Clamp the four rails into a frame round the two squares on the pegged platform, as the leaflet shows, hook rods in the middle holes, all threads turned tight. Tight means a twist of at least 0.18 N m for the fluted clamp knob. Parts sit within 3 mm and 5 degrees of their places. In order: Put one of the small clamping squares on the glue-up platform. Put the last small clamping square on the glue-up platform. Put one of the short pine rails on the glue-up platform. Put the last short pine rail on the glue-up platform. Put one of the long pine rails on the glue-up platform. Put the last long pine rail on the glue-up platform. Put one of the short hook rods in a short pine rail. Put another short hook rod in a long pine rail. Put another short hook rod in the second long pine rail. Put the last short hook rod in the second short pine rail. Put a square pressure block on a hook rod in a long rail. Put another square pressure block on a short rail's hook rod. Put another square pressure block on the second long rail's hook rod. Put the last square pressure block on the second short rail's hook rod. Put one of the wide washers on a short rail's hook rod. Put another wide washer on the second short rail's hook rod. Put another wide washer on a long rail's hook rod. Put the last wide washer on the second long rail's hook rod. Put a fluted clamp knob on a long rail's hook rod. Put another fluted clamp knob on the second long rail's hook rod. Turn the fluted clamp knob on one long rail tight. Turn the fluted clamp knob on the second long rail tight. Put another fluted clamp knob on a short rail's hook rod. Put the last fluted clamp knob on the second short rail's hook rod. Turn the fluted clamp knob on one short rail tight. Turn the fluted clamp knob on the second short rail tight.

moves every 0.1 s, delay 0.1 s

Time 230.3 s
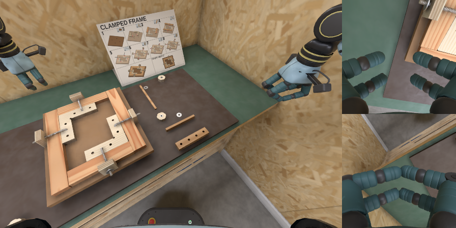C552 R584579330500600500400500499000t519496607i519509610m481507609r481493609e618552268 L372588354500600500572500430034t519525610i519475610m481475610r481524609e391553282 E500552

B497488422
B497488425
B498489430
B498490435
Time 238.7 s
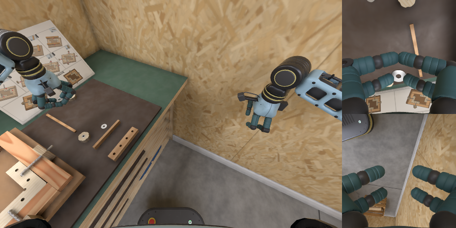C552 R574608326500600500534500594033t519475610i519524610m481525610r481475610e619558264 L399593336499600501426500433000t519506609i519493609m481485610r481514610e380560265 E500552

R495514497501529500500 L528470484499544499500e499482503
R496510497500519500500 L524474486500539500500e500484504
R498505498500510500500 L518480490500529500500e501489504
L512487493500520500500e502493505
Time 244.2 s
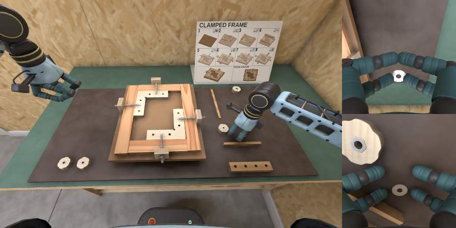C552 R569627326500600500568500573033t519475609i519524610m481525610r481475610e617565267 L412579329500600500400500499000t519506609i519492609m481485610r481514610e379552266 E500552

hold
Rt500505500i500496500m500495500r500505500
hold
hold
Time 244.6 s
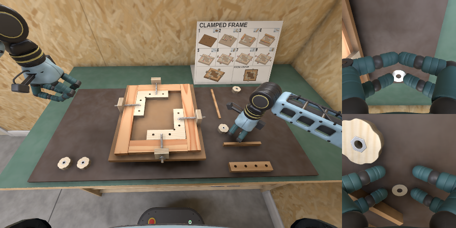C552 R569627326499600501568500573030t519477609i519523609m481523609r481476609e617565266 L412579329500600500400500499000t519506609i519492609m481485610r481514610e379552266 E500552

Rt500505500i500495500m500495500r500505500
Rt500505500i500495500m500495500r500505500
Rt500505500i500495500m500495500r500505500
Rt500505500i500495500m500495500r500505500
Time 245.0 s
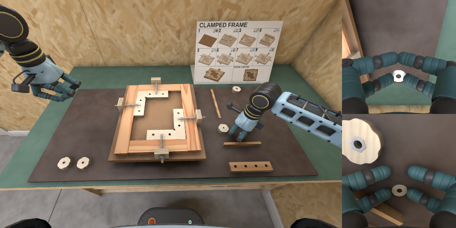C552 R569627326500600501568500573020t519482609i519519609m481519609r481481609e617565266 L412579329500600500400500499000t519506609i519492609m481485610r481514610e379552266 E500552

Rt500505500i500495500m500495500r500505500
Rt500505500i500495500m500495500r500505500
Rt500505500i500495500m500495500r500505500
Rt500505500i500495500m500500499r500501500
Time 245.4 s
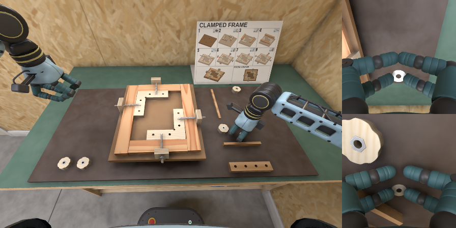C552 R569627326500600501568500573008t519489609i519513609m481514610r481486609e617565266 L412579329500600500400500499000t519506609i519492609m481485610r481514610e379552266 E500552

Rt500505500i500495500m500500499r500500499
Rt500505500i500495500r500500499 Li500501499
Rt500501500r500501500
R501500499t500500499i500498498m500497499r500504499
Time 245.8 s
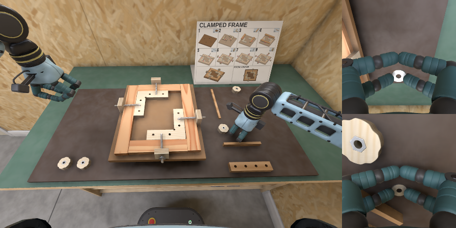C552 R569627326500600501568500573000t519494609i519508610m481515609r481486609e617565266 L412579329500600500400500499000t519506609i519492609m481485610r481514610e379552266 E500552

Rt499501498i500497496m500495497r500505497
hold
Rr500505497
Ri500498498
Rt500501499 Li500502499
hold
R500499499 L502500500500496499500
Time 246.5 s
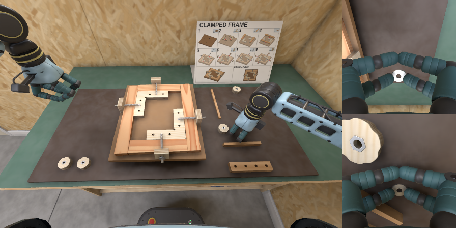C552 R569627326500600500569500573000t518494608i519507608m481515609r481486609e617565266 L412579329500600500400500499000t519505608i519492609m481485610r481514610e379552266 E500552

R499496499t501500500i500500499m500497498r500503498 L504502502500492498500
R494488500500496503500 L508504505499483496500
R487478502500490506500 L511506508499475493500
R476465505501481510500t500501500i500499500 L514508512498467491500
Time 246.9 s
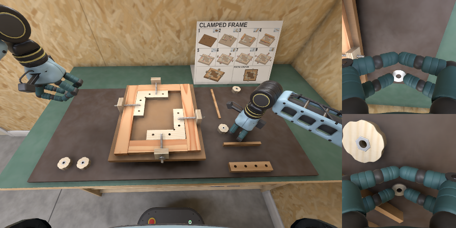C552 R568625326498600500567501575000t519494608i519508608m481515609r481486609e617564266 L414580331503600499401503485000t519505608i519492608m481485610r481514610e380553267 E500552

R466455507503473514500 L516510514497461489500
R457448509505466518500 L517511515495458488500
R453445509507463520500 L518511515494457488500
R454447509508464520500 L518511514492457489500
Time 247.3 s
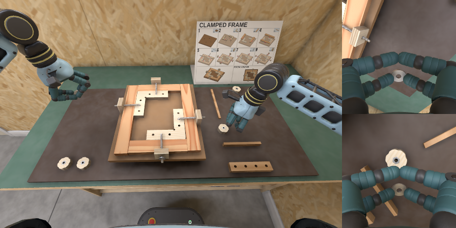C552 R555609329480598500537507592000t519494608i519508608m481515609r481486609e616563269 L420584336517599499420513442000t519505608i519492608m481485610r481514610e381555270 E500552

R459453508508468519500 L518511514491457488500
R469464506507476515500 L518510515489458488500
R479476504505484510500 L518510515488459488500e506505507
R489487501503492506500 L517509513488463489500
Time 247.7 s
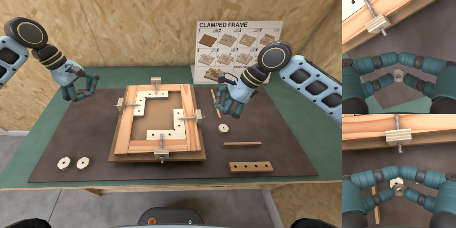C552 R541593331461592498501502600000t519494608i519508608m481515609r481486609e611562276 L426588342531595500462512408000t519505608i519492608m481485610r481514610e384558272 E500552

L515508511489468491500
L511506507492476493500
L507504505494484495500
hold
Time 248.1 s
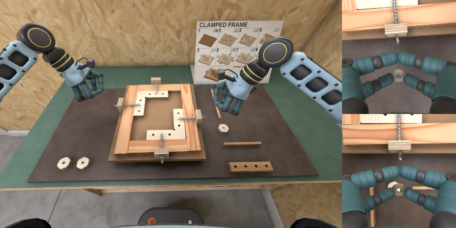C552 R539591332458591498496501600000t519494608i519508608m481515609r481486609e610562277 L431591346541591501499502400000t519505608i519492608m481485610r481514610e386560274 E500552

L502501500499497499500
hold
hold
hold
R500501499500500504500 L500501499500500496500
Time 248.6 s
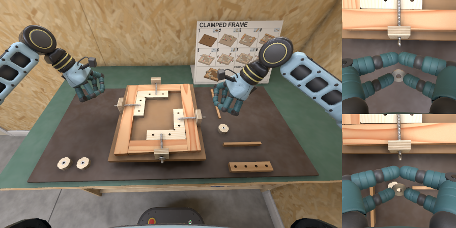C552 R539591332457590498496501600000t519494608i519508608m481515609r481486609e610562277 L432591346542591502504500400000t519505608i519492608m481485610r481514610e386561275 E500552

R499503499500500509500 L501503499501500491500
R498507499500500518500 L502506498501500482500
R497511499499500527500e512510478 L503510498501500473500
R497514499499500536500 L503514499501500464500
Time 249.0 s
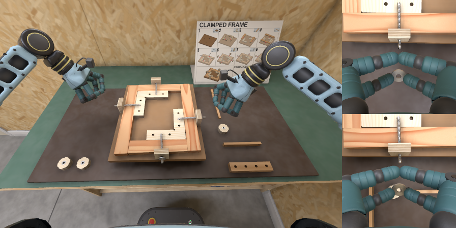C552 R538592332449586497496501600000t519494608i519508608m481515609r481486609e612564274 L433592346551586502504500400000t519505608i519492608m481485610r481514610e385562273 E500552

R497517499499500542500 L504516499502500458500
R497519500499501545500 L504518499502499455500
R496520500499501546500 L505519499502499454500
R495518500499501543500 L505518500502499457500
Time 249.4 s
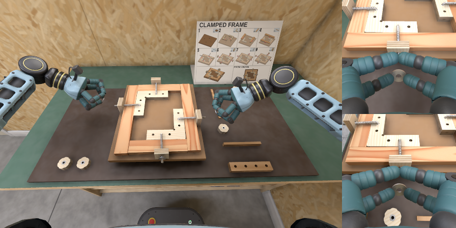C552 R536597332415553495495501600000t519494608i519508608m481515609r481486609e616570265 L435597346585553503504500400000t519505608i519492608m481485610r481514610e385571268 E500552

R495516499500501538500 L506516499502499462500
R496512499500501528500 L505512498501500472500
R498508498500501519500 L504508498501500482500
R498504498500500510500 L502504498501500491500
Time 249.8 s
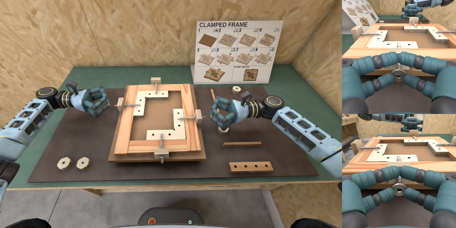C552 R534602332400509496496500600000t519494608i519508608m481515609r481486609e610584261 L437602346600508505505500400000t519505608i519492608m481485610r481514610e392583269 E500552

hold
L501500499500500499500
R500499499
hold
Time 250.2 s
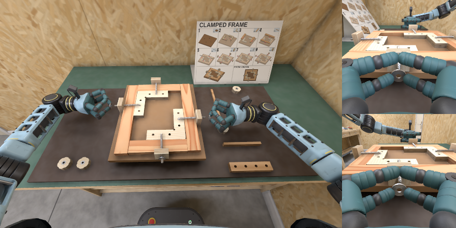C552 R534603332400500496496499600000t519494608i519508608m481515609r481486609e608587261 L437603346600500505505500400000t519505608i519492608m481485610r481514610e395585270 E500552

hold
hold
R498499499e495505500 L502499498
R496499500e494507500 L504499499500501500500
R494498500499500500500e493508500 L506499499
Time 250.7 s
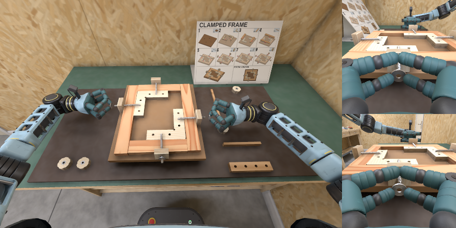C552 R533603332400500496496499600000t519494608i519508608m481515609r481486609e607588261 L438603346600500505505500400000t519505608i519492608m481485610r481514610e395585270 E500552

R494499500e494506501 L507499499500501500500
R494499499 L507499499
R494499499 L507499499
R494499499 L507499499
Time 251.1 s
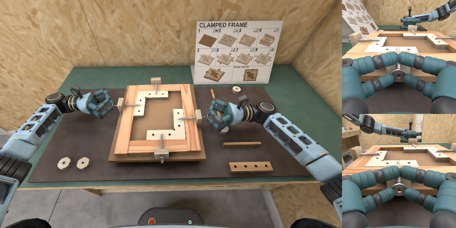C552 R531603332400500496496500600000t519494608i519508608m481515609r481486609e606590261 L440603346600500503503500400000t519505608i519492608m481485610r481514610e395586270 E500552

R494499499 L507499499
R494499498 L506499499
R494499498m500497499 L506499499
R493500497 L506499500
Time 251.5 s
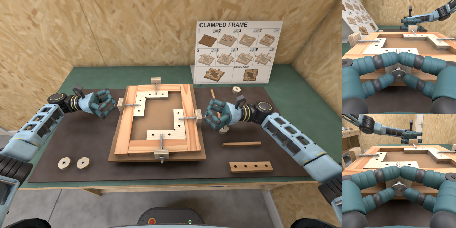C552 R529603332400500496496500600000t519494608i519508608m481515609r481486609e605590261 L442603346600500503503500400000t519505608i519492608m481485610r481514610e396586270 E500552

R494500497 L507500500
R494500497 L506500500
R496500498m500497498 L505500499
hold
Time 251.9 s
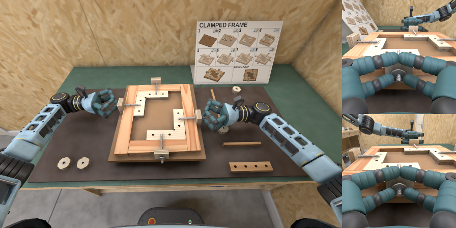C552 R527603331400500496496500600000t519494608i519508608m481515609r481486609e604591261 L444603347600500503503500400000t519505608i519492608m481485610r481514610e396587270 E500552

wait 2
R500499499 Li500501499
Rt500498500i500502500m500499499r500501499 Lt500503500i500498500m500501498r500499499
Rt500490501i500509501m500504500r500495500 Lt500511501i500490501m500496499r500504500
Rt500484501i500515501m500509500r500491500 Lt500516500i500485500m500492499r500509499
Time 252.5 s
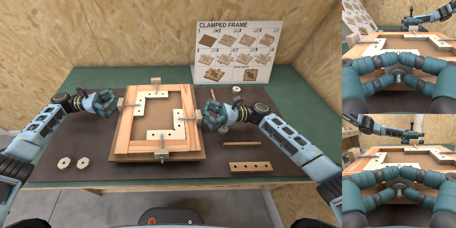C552 R526603331400500496496500600000t519494608i519508608m481515609r481486609e604591261 L445603347600500503503500400000t519506608i519492609m481485610r481514610e396587270 E500552

Rt500484501i500514501m500509500r500490501 Lt500515500i500486500m500491500r500510500
Ri500510500m500507500r500493500 L500499499
hold
Li500498500
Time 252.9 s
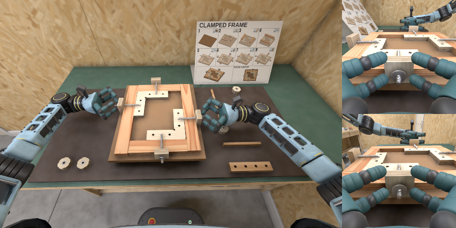C552 R526603331400500496496500600031t519476610i519523610m481523609r481477609e604591261 L445603347600500504504500400030t519523609i519477609m481477609r481523609e396587270 E500552

hold
R502500499 L499499499
R505499499 L496499499
R511499499501500499500 L491499498
R517497499503500497500 L487498498
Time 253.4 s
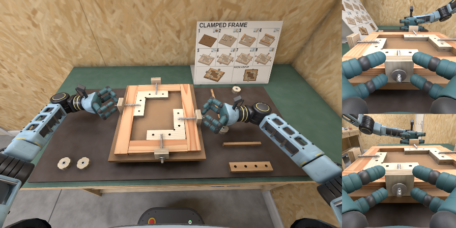C552 R527603331400500496496500600033t519476610i519524609m481524609r481476609e604591261 L444603347600500503503500400032t519524609i519476609m481476609r481524609e396587270 E500552

R524495499508499493500 L485495498498500502500e494492501
R529491499514498487500 L487491497495500504500t500497500i500503500m500503500r500497500e489489499
R533486499522496480500 L493489495490499510500t500495500i500505500m500505500r500495500
R535482499527494474500 L498488492484498516500m500505500r500495500
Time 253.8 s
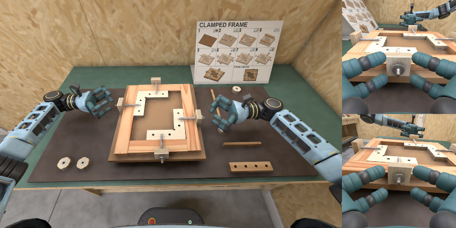C552 R536601331401512496494489599033t519476610i519524609m481524609r481476609e608587260 L439601346600503504504496400029t519522609i519477609m481477609r481523609e394584270 E500552

R536480499530491470500 L502489490477495522500t500495500i500505500m500505500r500495500
R536479499531488469500 L504492489472493527500t500495500i500505500m500505500r500495500
R536479499530484468500 L506494488470490530500t500495500i500505500m500505500r500495500
R536480499528482468500 L506496488470487531500t500495500i500505500m500505500r500495500
